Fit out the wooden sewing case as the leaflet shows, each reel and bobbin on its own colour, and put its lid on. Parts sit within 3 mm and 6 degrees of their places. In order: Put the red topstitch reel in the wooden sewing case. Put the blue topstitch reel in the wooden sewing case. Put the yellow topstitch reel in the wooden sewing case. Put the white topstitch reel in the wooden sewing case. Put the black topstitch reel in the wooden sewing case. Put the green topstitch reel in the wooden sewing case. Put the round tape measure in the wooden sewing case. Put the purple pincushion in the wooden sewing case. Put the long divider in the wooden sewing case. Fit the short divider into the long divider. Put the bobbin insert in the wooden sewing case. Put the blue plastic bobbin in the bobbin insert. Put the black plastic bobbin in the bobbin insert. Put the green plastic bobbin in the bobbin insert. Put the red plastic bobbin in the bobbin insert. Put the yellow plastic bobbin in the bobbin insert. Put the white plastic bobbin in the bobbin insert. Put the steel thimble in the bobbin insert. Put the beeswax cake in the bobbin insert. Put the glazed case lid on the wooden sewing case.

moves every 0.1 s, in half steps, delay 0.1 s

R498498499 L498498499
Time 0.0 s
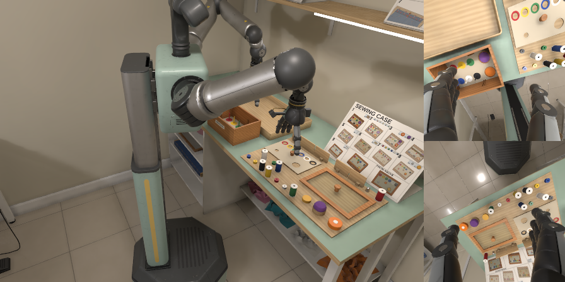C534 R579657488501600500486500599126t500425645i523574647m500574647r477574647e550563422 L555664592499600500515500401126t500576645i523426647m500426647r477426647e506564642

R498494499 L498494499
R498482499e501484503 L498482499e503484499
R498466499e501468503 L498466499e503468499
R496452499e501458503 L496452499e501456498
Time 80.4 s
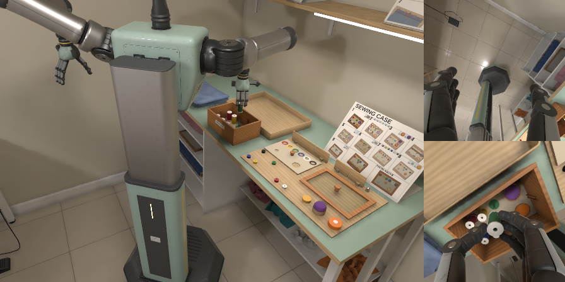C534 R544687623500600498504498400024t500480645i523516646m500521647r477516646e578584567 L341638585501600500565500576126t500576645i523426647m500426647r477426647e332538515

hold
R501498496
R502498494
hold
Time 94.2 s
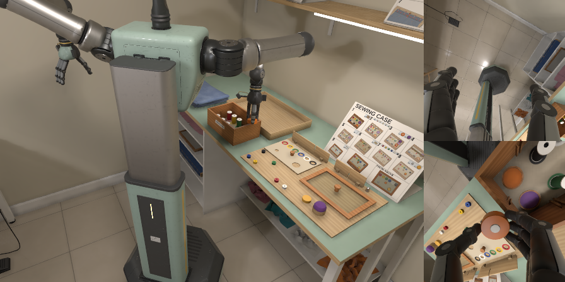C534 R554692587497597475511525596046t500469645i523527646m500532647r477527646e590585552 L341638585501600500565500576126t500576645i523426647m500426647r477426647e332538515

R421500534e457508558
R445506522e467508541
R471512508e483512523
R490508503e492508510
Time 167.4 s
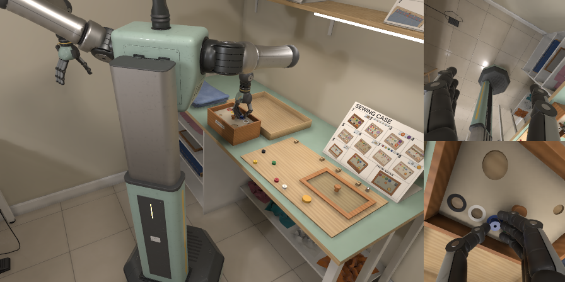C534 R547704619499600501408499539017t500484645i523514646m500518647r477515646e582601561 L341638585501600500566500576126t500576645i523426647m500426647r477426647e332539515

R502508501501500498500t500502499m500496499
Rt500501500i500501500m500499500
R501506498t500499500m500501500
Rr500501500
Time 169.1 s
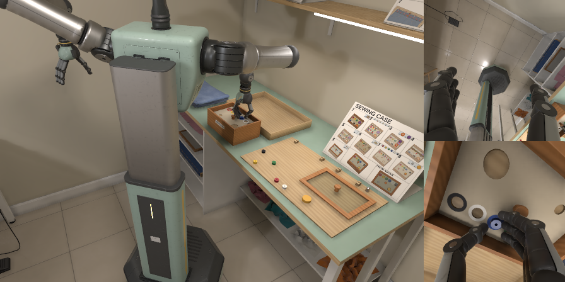C534 R547704619499600501408499539023t500480645i523516645m500521647r477518646e582601561 L341638585501600500566500576126t500576645i523426647m500426647r477426647e332539515

R496466499t500499500i500512502m500501500r500501500
R502454488t500496500i500513501m500503500r500504500
R511452472i500502499m500502499e520472482
R525464445500496500500i500496499e535476458
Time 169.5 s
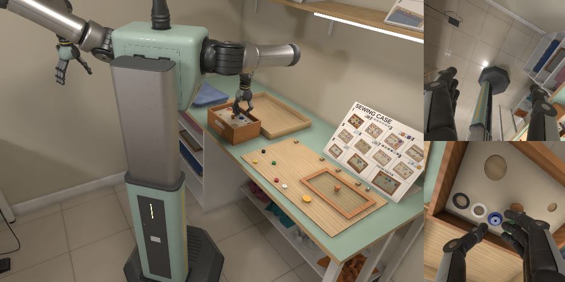C534 R547698618500600501408499539025t500479645i523527648m500521647r477519646e584599560 L341638585501600499565500576126t500576645i523426647m500426647r477426647e332539515

R537478420500492500500i500493499e546484436
R544488406500486500500e549488420
R546492402499482502500e545490414
R543498403499482502500e541490409
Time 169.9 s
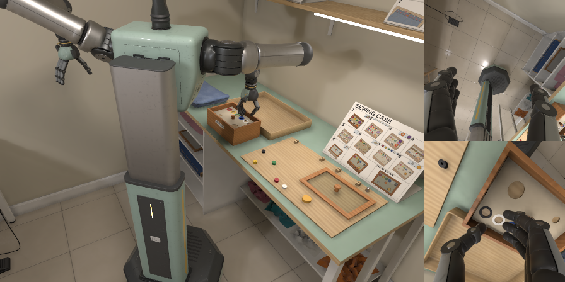C534 R553693606500600501406500535029t500476645i523524647m500522646r477522646e593594546 L341638585501600500565500576126t500576645i523426647m500426647r477426647e332539515

R543500403500480500500
R540508404500480500500
R540518406498480499500
R539532412498482499500
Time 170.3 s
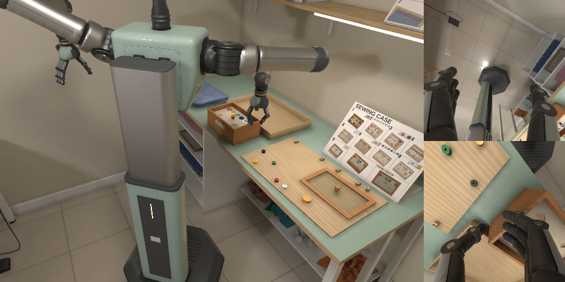C534 R564693582499600502402499519029t500476645i523523647m500522646r477522646e601593525 L341638585501600500565500576126t500576645i523426647m500426647r477426647e332539515

R533544425500484500500
R526560442500488500500
R517566460500494500500
R508556478
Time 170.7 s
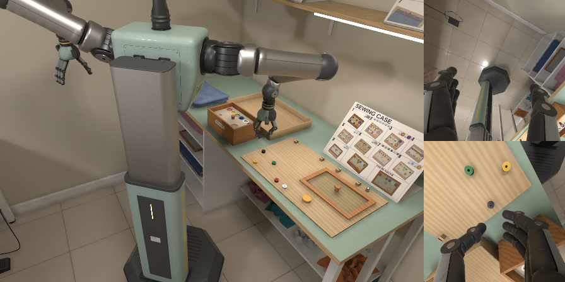C534 R570701567500600501400500507029t500476645i523523647m500522646r477522646e603594510 L341638585501600500566500576126t500576645i523426647m500426647r477426647e332539515

R504540491
R501520496
hold
R499498497
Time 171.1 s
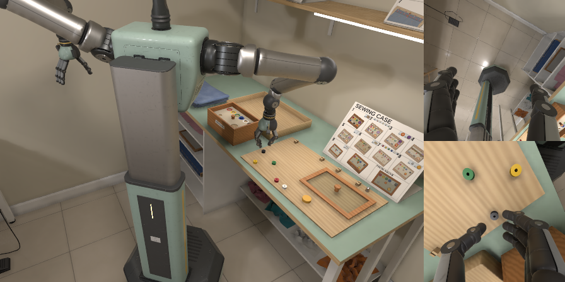C534 R573713563500600500400500506029t500476645i523523647m500522646r477522646e603597510 L341638585501600499566500576126t500576645i523426647m500426647r477426647e332539515

hold
hold
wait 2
R498498499
hold
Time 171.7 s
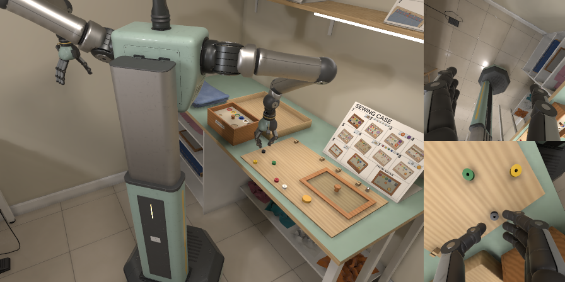C534 R573713563500600501400500506029t500476645i523523647m500522646r477522646e603597510 L341638585501600500566500576126t500576645i523426647m500426647r477426647e332539515

hold
hold
R500512500
R499526497
R499536497
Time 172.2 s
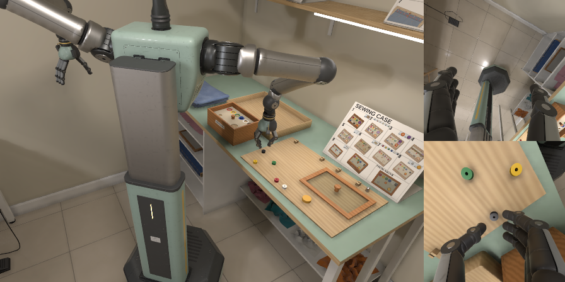C534 R572713563500600501400500506029t500476645i523523647m500522646r477522646e603597511 L341638585501600500565500576126t500576645i523426647m500426647r477426647e332539515

R501538498
R501532498
R499520497e498506512
R499508497e498500510
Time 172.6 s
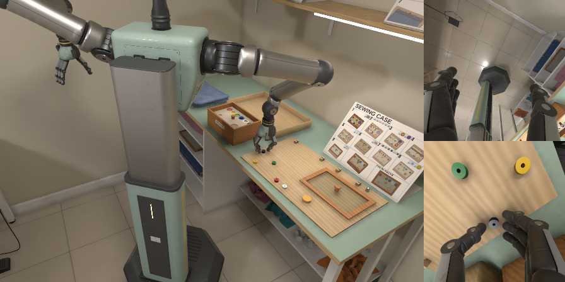C534 R572722563500600500400500506029t500476645i523523647m500522646r477522646e602601514 L341638585501600500566500576126t500576645i523426647m500426647r477426647e332539515

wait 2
Rt500503499i500498500m500499500r500499500
Rt500506499i500495500m500495500r500495500
Ri500495500
Rt500505500i500495500r500495500
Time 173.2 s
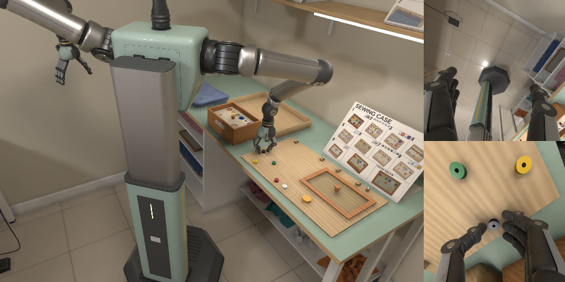C534 R572723563500600501400500506026t500478645i523521647m500521646r477521646e602601515 L341638585501600500565500576126t500576645i523426647m500426647r477426647e332539515

Rt500505500i500495500m500495500r500495500
Ri500495500m500495500r500495500
Rt500501500i500499500m500499500r500500499
Rt500502499i500500499m500499499r500501500
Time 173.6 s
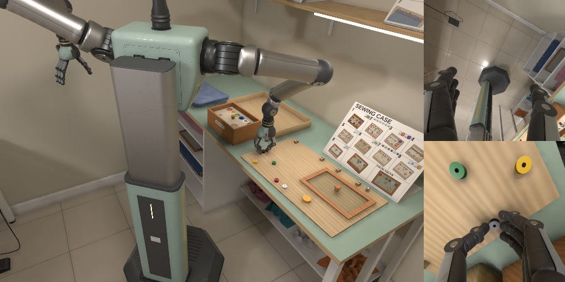C534 R572723563500600501400500506018t500482645i523516647m500517647r477515647e602601515 L341638585501600500565500576126t500576645i523426647m500426647r477426647e332539515

R501496498
R501480498t500504498i500498499m500496499r500498500
R500456500t500504499i500498500
R498428506500498500500
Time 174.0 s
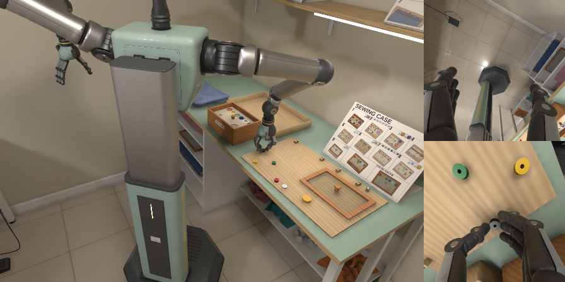C534 R572719563500600501400500506017t500483644i523515646m500518647r477515646e602600514 L341638585501600499566500576126t500576645i523426647m500426647r477426647e332539515

R492410514500496500500
R487408529501494498500
R482418547499494497500
R475438566499494497500
